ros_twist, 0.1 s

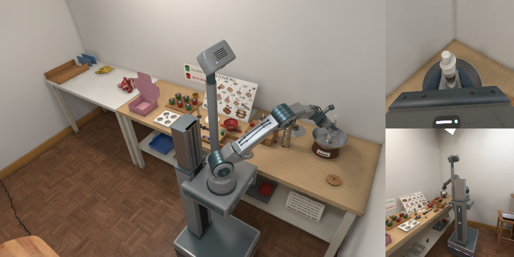R 437 677 986, 53 55 -64, 72 -70 0, 42. Base. Camera 560 -749 2069, -51 58 -64, 80 59 -10

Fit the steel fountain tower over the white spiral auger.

twist: {linear: {x: -0.098, y: -0.099, z: 0.096}, angular: {x: 0.00, y: 0.00, z: 0.00}}
gripper: {position: 0.042}
cmd_vel: {linear: {x: 0.000, y: 0.000}, angular: {z: 0.00}}
